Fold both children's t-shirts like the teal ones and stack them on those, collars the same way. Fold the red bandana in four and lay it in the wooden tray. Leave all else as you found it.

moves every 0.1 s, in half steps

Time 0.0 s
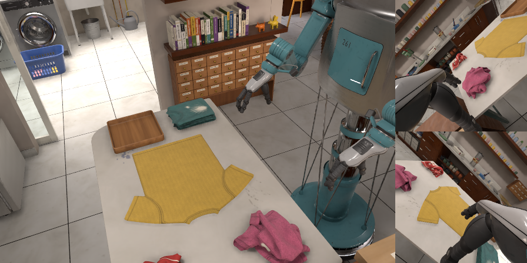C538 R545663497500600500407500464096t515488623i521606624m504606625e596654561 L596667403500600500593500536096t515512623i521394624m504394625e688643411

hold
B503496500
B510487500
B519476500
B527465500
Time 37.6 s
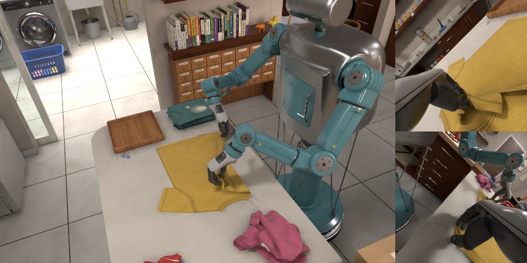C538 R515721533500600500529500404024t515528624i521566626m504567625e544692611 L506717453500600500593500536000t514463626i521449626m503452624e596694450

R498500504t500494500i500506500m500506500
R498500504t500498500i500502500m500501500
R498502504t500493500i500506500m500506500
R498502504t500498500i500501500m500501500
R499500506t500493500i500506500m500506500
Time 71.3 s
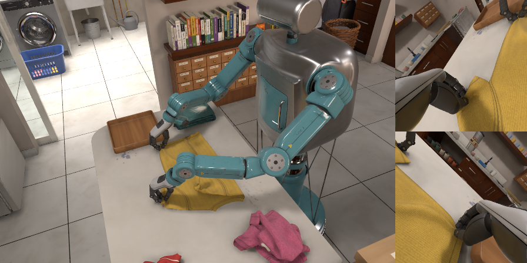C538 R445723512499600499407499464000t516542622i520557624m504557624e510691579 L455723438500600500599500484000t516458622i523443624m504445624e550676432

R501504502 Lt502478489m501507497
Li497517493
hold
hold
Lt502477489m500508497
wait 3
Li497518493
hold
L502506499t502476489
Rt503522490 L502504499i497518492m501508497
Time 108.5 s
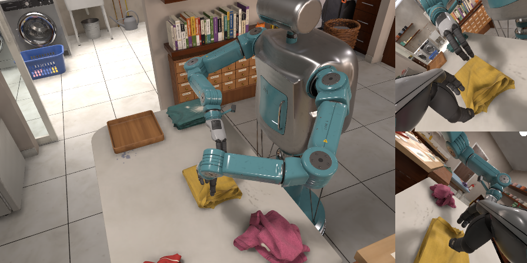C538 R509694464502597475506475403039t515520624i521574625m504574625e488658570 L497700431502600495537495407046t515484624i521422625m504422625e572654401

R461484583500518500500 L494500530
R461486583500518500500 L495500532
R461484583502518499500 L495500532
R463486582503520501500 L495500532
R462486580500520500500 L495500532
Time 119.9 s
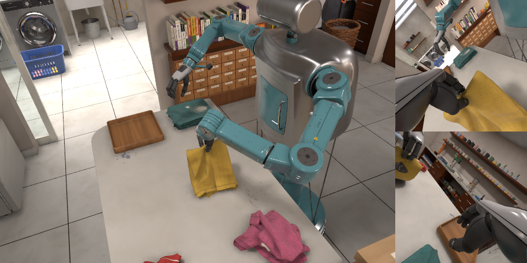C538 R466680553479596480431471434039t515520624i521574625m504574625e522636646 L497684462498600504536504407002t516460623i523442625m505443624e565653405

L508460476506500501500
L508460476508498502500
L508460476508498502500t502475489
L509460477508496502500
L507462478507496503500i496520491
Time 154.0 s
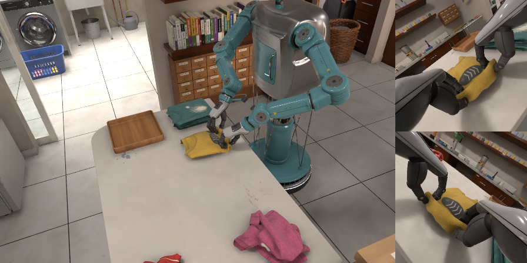C538 R511721536503598480416492447005t517542621i521561624m504562623e524665631 L521721509488598517598509516006t516458621i520439624m504435624e618651498

R499506498t501518492i499485495 Lt502482492i500515495
Rm500493498 L499506498m500506498
R499508498t501519492i499484495m500493498 Lt502482491i499516494m500507498
R497508499i499484494 L500508500t501481491
R497506499t502520491m501493498 L500508500i499516494
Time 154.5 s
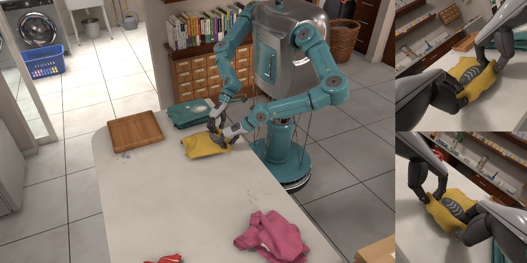C538 R510721535503598480416492446004t517541622i521560625m504560623e524665631 L520721509488598517598509516004t517457621i521439624m504437624e617652498

Rt502521490i499483493m501493498 L499508498i499517494
hold
Lt502480491m501507498
L502506499
hold
Lt502479490i499518493
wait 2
R500502500 L500502500499500498500
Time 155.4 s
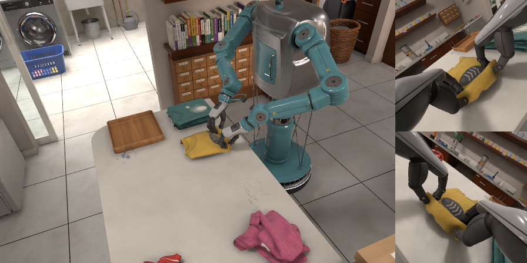C538 R510721535503598480416492446003t517541622i520560624m504559623e524665631 L520721509488598517598509516003t517457622i520439625m505438624e617652498

R500496500501500502500 L499496498
R497488499m500493497 L501488497498500501500m500507497
R497480499499500503500 L499480498
R497472499501500504500t502522490 L497472499498500504500
R497468499501500504500 L496468498498502504500
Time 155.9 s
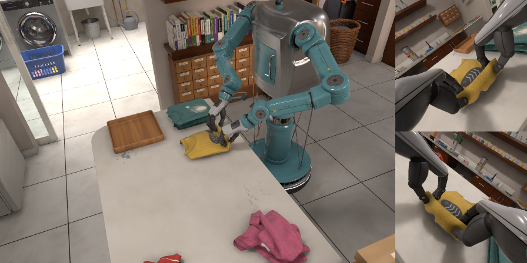C538 R510717535501598480416490446003t517541622i520560624m504559624e523664631 L520717509487598515598510516003t516457622i520439625m505439624e618650497

R494462499501498504500 L495462496496502505500
R492458498499498506500i500482493 L492458495
R491456497502498506500 L491456497497502502500
R489456498502498506500 L489454498495502503500
R488454496501498504500i501482493 L486454497495502503500
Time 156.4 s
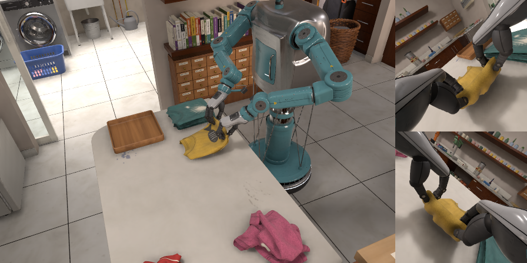C538 R507706535496598481418486445003t516542622i519560625m504559624e520659631 L518706507484598512598514514003t516457622i520439625m505439624e619647497

R483454497501498504500e488470496 L485456495497502502500
R481456496502498503500 L480456494497504502500
R478456495503498505500m500493498 L477456494495504503500
R475456495503498505500e492462495 L475456495
R472456494502496503500e491454497 L474456493497502502500
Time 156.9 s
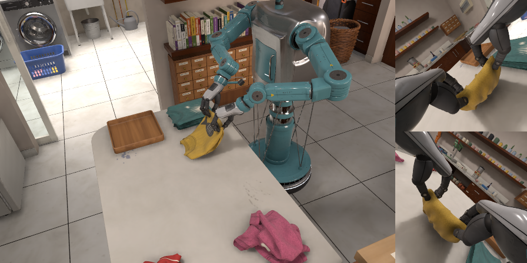C538 R502694534493598482419484443003t517541622i520560625m504559624e518651630 L513694506483598509598516511003t517457622i520439625m505439624e616646496

R471456495501496504500t502523490i500481493m501492497e492462495 L471458493495504503500
R471458495501498504500e496470498 L472458494494504502500
R472458497501498504500i499481492e496474498 L472458494494502502500
R473458496502496503500t501524489i497481492m500491496e498466497 L472458494497502502500
R472458497502496506500e496462498 L473460496497502502500
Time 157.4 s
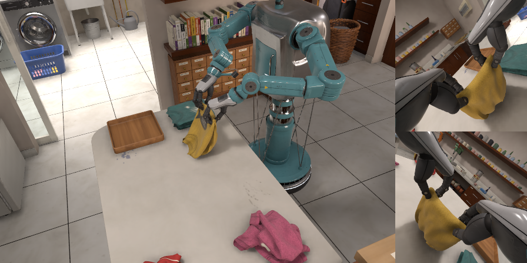C538 R494683532490598483422482440003t518541623i522560625m504558625e517642629 L505683504481598505598518508003t517457622i520439625m505439624e610645496

R470458498i498480492e498464497 L472460497497502502500
R468458499501498504500t501524488 L470460498495502503500
R468460499501498504500m501491496 L468458499
R471462500501498504500t501525488 L470462498497502502500
R471464500501498504500 L471464500497504502500
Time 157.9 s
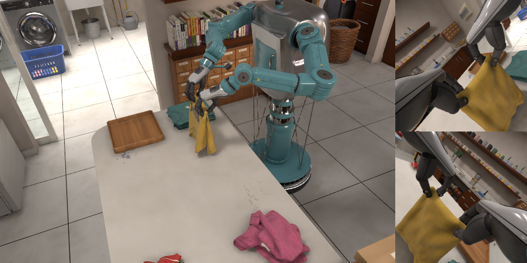C538 R486672532486598484424479439002t518541623i522560626m504558625e517634628 L497672503479598503598520505003t517457622i520439625m505439624e602644497

R474468500 L474468500
R477472501501498502500i498479491e503478498 L476472499498502504500
R479476501502498503500e503476498 L478478500
R481480500e506480498 L484480501
R486486500 L488486500498500501500
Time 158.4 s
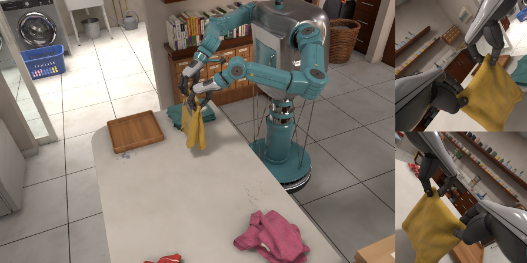C538 R480665532484598485425478437002t517542623i520560626m504558625e518629627 L491666503478597502597522503003t517457622i520439625m505439624e595643498

R490488499498500501500 L491488501
R496494501
L497498499
hold
hold
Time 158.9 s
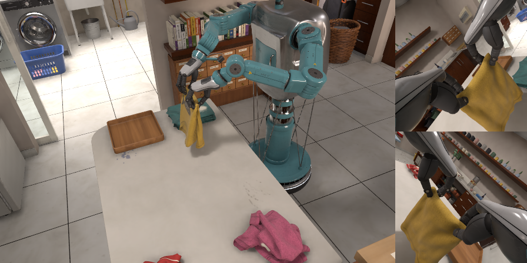C538 R479664532484597484425477437002t517542623i520560626m504558625e518628627 L490664503477597501597523503003t517457622i520439625m505439624e593643498

hold
hold
hold
hold
hold
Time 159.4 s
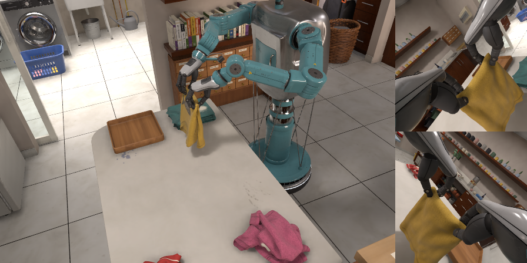C538 R479664532484597484425477437002t517542623i520560626m504558625e518628627 L490664503477597501597523503003t517457622i520439625m505439624e593643498

hold
hold
hold
hold
hold
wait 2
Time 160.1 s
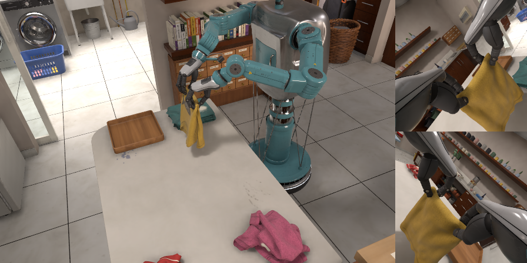C538 R479664532484597484425477437002t517542623i520560626m504558625e518628627 L490664503477597501597523503003t517457622i520439625m505439624e594643498

hold
hold
R498500504 L497498502
R494498506 L494498506
R490496511 L493496512
R492496513 L492496513
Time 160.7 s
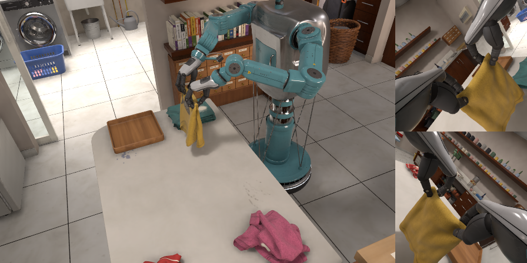C538 R478664533484597484425477437002t517542623i520560626m504558625e517628629 L489664504477597501597523503003t517457622i520439625m505439624e592643498

R491494515501500502500 L491494515
R488494518 L488494518498500501500
R485494521 L487494520
R485494524498498501500 L484494523
R483494525 L481492526501500502500
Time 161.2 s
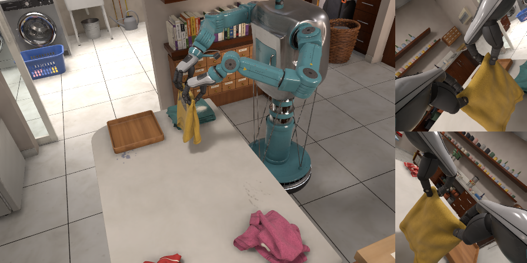C538 R475662538483597484426476437002t517542623i520560626m504558625e512628634 L486662509477597500597523502003t517457622i520439625m505439624e589643500

R481494529 L483492528499500503500e482494505
R480494532501500502500 L482494531e480492506
R479492533 L479494533
R476492537e478492536 L478494536
R476496540498500501500e475492542 L477494539499500503500
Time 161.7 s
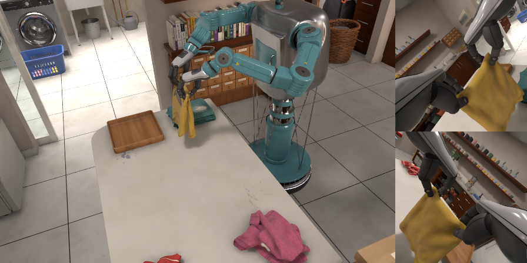C538 R469660546482597484427475437002t517542623i520560626m504558625e505627642 L480661518476597500597524502003t517457622i520439625m505439624e583642502

R476496540 L477494539
R477496539 L479496540
R477498539500500500500 L479500540
R479500540 L477500541499502503500
R476500544501500502500 L478502543
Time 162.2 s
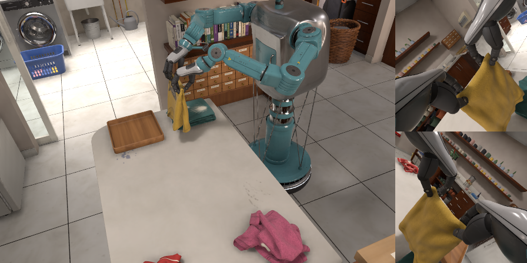C538 R463660557481597483427474437002t517542623i520560626m504558625e500627653 L474660528474597500597526502003t517457622i520439625m505439624e575642505

R476502547 L477502546
R476504547 L476504547
R477504549498500501500 L476504547
R476504547 L477504546
R477504546e490500543 L481504544499500503500
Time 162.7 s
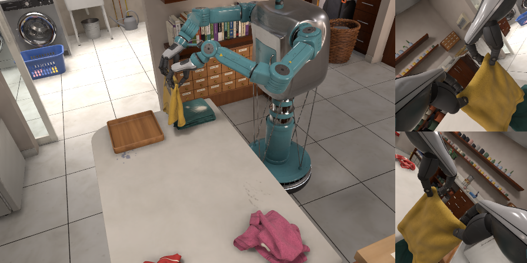C538 R456661569479596482427473437002t517542623i520560626m504558625e496629665 L468661540473596500596527501003t517457622i520439625m505439624e567643511

R480506539e492498536 L483506540
R484508534e494502535 L486510533
R491514530499500503500 L490514528499498503500
R498518525498500504500 L496520524499498506500
R505526523496502505500 L507526522500500507500
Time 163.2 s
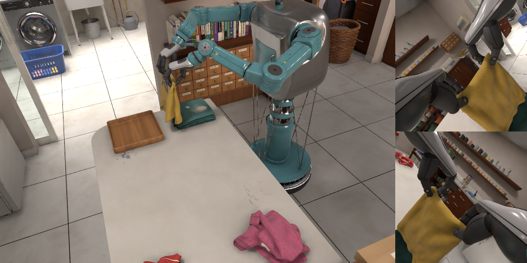C538 R453663578478596481428471437002t517542623i520560626m504558625e494630674 L464664549471596499596529502003t517457622i520439625m505439624e563645515

R511532521496502505500 L515532519500500507500e514518493
R520530516497502507500 L520528516500500507500
R525522512497500507500 L525520512500498507500
R532516513496500505500 L534518511499498506500
R538514514496502505500 L538514514499498506500
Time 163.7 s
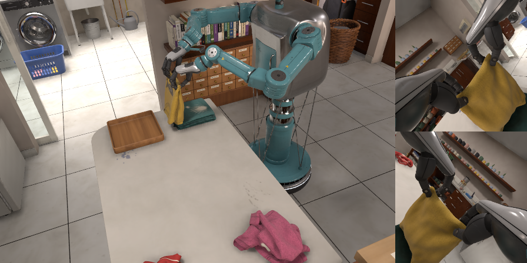C538 R458670582473594478429465439002t517542623i520560626m504558625e493636681 L470670553465594498594535503002t517456622i520439625m505439624e567651512

R539512515496502505500 L539512513499498506500
R539514513498502504500 L539512513499500506500
R536516512498502504500e500510514 L536516512499500506500
R534516511496502505500e500508512 L535516513499498506500
R532516513497500507500e502514513 L532516513500498507500
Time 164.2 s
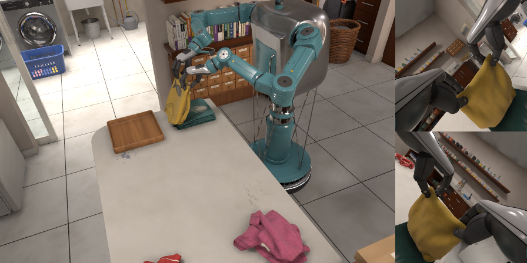C538 R468674585468592475429460442002t517542623i520560626m504558625e493639685 L479674556460591497591540503002t517456622i520439625m505439624e574655510

R529516512497500507500e502518511 L529516512500500507500
R525516510496502505500 L525518510499500506500
R523516509496502505500 L522516507499498506500
R522516507496500505500 L522516507499498506500
R519514507498500504500 L519512507499500506500
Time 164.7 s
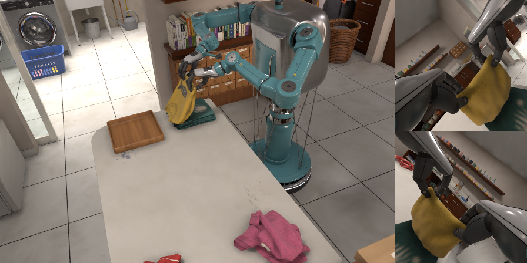C538 R474677588463589472431454444002t517542623i520560626m504558625e494644687 L486678559454589496589546504002t517456622i520439625m505439624e578660508

R516512506498502504500 L518512505501500504500
R513510506498502504500 L515510505501500504500
R513510506498500504500 L513510506501500504500
R510508505498500504500 L510508505
R509506503 L507508503499498503500e506500498
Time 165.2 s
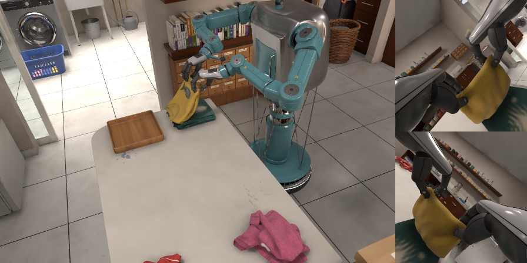C538 R478680589460587471433451445002t517542623i520560626m504558625e495648688 L489680561451587496587549504002t517456622i520439625m505439624e582663508

R506506501 L506504501e503498498
R503504501498500501500
L503502501
hold
hold
hold
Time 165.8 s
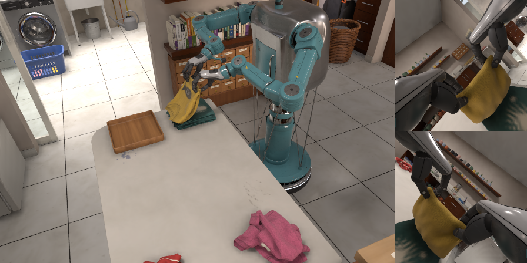C538 R479681589459586470433450446002t517542623i520560626m504558625e495649688 L490681561450587495587550504002t517456622i520439625m505439624e582663508

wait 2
R506504501 L503504501499500503500
R509508503499500503500 L507508503
R515512505498500504500 L512514504499500506500
R516516506498500504500 L516518506499500506500
R522522507496502505500e504516502 L520522509500500507500
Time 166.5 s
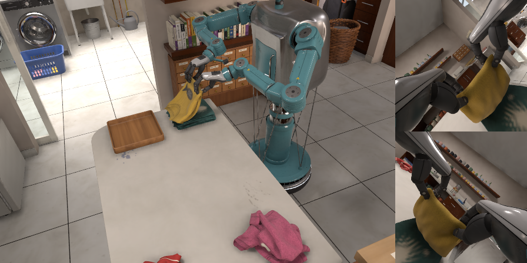C538 R481683590458585469434448446002t517542623i520560626m504558625e495651689 L492684562448585495585553504002t517456621i520439625m505439624e585665508

R524526508495502508500 L523526509498500508500
R525530510495500508500 L524530508498500508500
R524532508495500508500 L523532509499500510500
R523532509495500508500 L523532509499500510500
R523532506494500509500 L522532507499500510500
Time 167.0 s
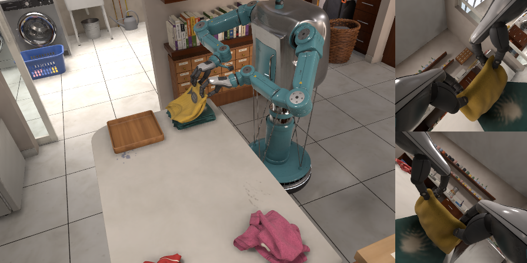C538 R487691593452581466437441449002t517542623i520560626m504558625e498658689 L498691564441580494580559503002t517456621i520439625m505439624e591672509

R522534507494502509500 L522534507499500510500
R520536509494502509500e511528498 L519536507498500511500
R519536507494500509500 L519536507498500511500
R518536505494500509500 L516536506499498510500e522520507
R516536506494500509500 L513536506499498510500
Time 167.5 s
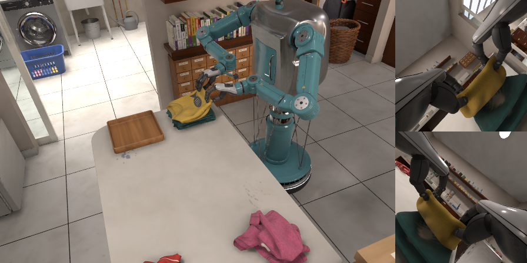C538 R492700594446575462442434453002t517542623i520560626m504558625e501666689 L503700566434574492574567503002t517456621i520439625m505439624e598678512

R513536506495500510500 L512534504499500513500
R509534503495500510500 L511534502499500513500
R508532502495500510500 L508532502498500511500
R507528503494500509500 L505528504497500509500
R504524502495500508500 L504524502498500508500
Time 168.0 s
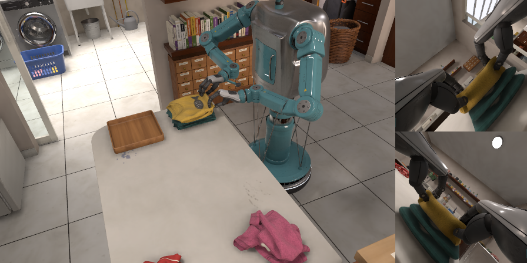C538 R495708595439567458448426456002t517542623i520560626m504558625e505674689 L505708567426567491567574502002t517456621i520439625m505439624e603684515

R501516502497500507500 L503516501498500508500
R501512502498500504500e502504496 L503512501
hold
R500502500498500501500
hold
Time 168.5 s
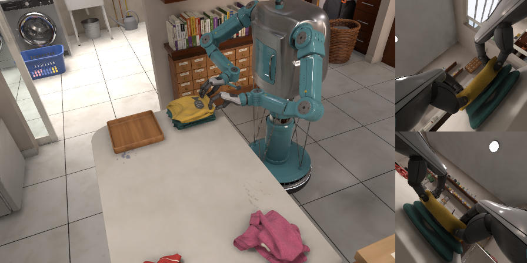C538 R495710595437564456451424458002t517542623i520560626m504558625e506675689 L505711567424564491565576501002t517456621i520439625m505439624e605685516

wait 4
R497500499
hold
hold
R500502500
hold
hold
hold
Rt501520490i500481492m500493496 Lt501484493i500516494m500505498
R500498500t499504498i501494497m500502499 Lt500500499i501505498m500498500
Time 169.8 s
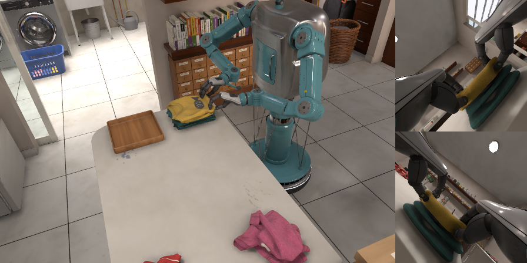C538 R495711595437564456451424458002t517542623i520560626m504558625e506675689 L505711567424564491565576501002t517456621i520438625m505438624e604685516

Rt498484501i501508499m500512500 L500498500t499518503i501492500m500490501
Rt498478502i501513500m500514501 Lt499524503i501488500m500488501
Rt498476501i501515500m500514500 Lt499524502i501486501m500490501
Rt499486501i501508500m500507500 Li500493500
Rt500496500m500502500 L500506500t499516501i500498500m500499500
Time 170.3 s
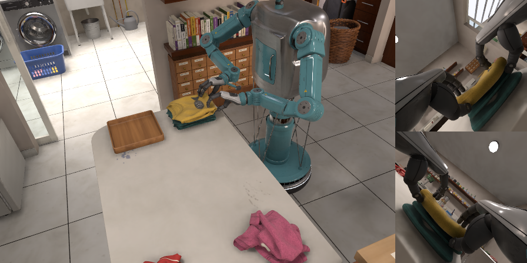C538 R495710595437564456451424458041t515519624i521575625m504575625e506675689 L505710567424564490564577501032t516473623i521425625m504426625e604685516

Lt499516501
Ri500499500 Lt499506501
R500496500 L500496500t500497500
L501494502t500494500
R500494500 L500494500
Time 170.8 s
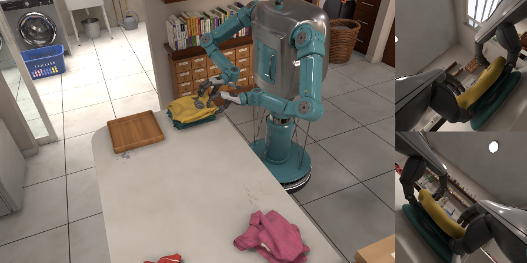C538 R495710595437564456451424458040t515519624i521574625m504574625e506675689 L505710567424564491565576501042t515483624i521426625m504426625e604685516

L500496500
R500494500 L500494500
L501494502
R502494499 L501494502
L503496501
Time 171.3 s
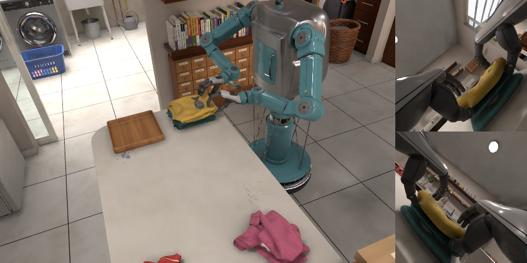C538 R495709595437564456451424458040t515519624i521574625m504574625e506675689 L505708567424564490565576501040t515481624i521426625m504426625e604685516

R503494501 L502496499
R501494502 L503496501
R501494502 L501494502
R506496501 L507494503
R510496505502500499500 L511494502502502499500
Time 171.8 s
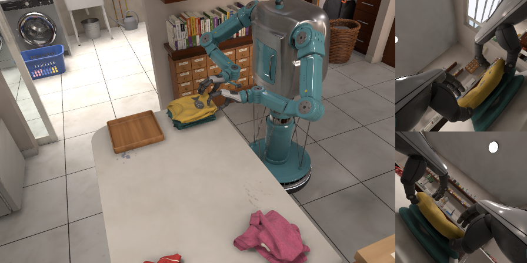C538 R496707596437564456451424458040t515519624i521574625m504574625e506674689 L506707567424564491565576501040t515481624i521426625m504426625e605684516

R517496508 L519496504
R522496512502500496500e498498504 L523496506502500496500e507492493
R525496512503500493500 L526496507501500494500
R522494512503500493500 L525494505501500494500
R519494511503500493500 L524496504502500492500
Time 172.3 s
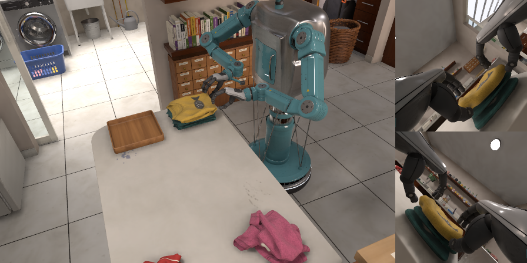C538 R501706598440568458448427456040t515519624i521574625m504574625e506674691 L512706569426567492567574502040t515481624i521426625m504426625e607683514

R518494510502500492500 L519494504503500491500
R512492507503500491500 L511492502503500491500
R503490505503500491500 L504490499503498491500
R497488502505500490500 L499488496503498491500
R496486501506502487500 L498484497504500488500
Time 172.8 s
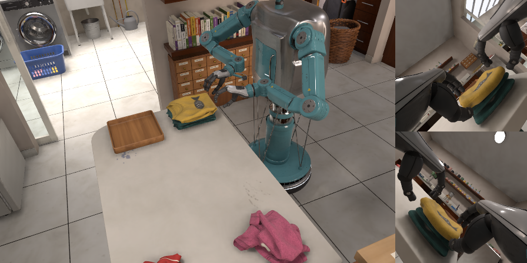C538 R503704600446574460442433454040t515519624i521574625m504574625e505673692 L515704569432573494573568505040t515481624i521426625m504426625e607681512

R494480499507502486500 L494480494503498483500
R492476498508502483500e483472497 L492478495504498481500
R487474499509502480500 L490474495506498480500
R483472497510502479500 L487472494506498477500
R482472495509502477500 L486472493508498476500
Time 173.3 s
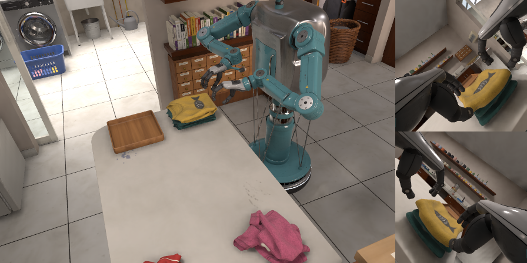C538 R501698600458584467431447451040t515519624i521574625m504574625e501667692 L514698568446584497584554509040t515481624i521426625m504426625e601677510

R482472495509502477500 L483472492508498476500
R485476495509502480500 L484476494507498478500
R488482496506502484500 L487482494505498485500e468476495
R491488497503502491500 L492488495503498491500
hold
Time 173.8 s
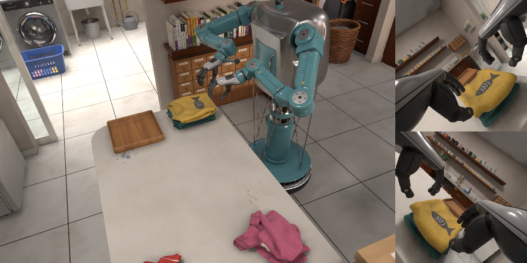C538 R498693599471592473423461449040t515519624i521574625m504574625e499661691 L511693566460592501591539513040t515481624i521426625m504426625e592671508

hold
hold
hold
R499498498502494496500t500497500i500504500m500503500 L501496490499502498500t500503500i500497500m500496500
R498494497504488495500 L502488477498504494500
R492488495507482496500m500503500 L505480463499508491500m500497500
